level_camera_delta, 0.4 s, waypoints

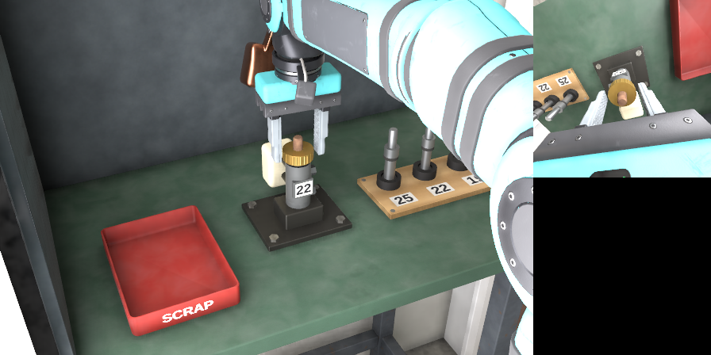R 32 498 801, 0 100 0, -96 0 -30, 55. Camera 1453, -2 56 83, 100 3 0

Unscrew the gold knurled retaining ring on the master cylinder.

R500499500500620499500
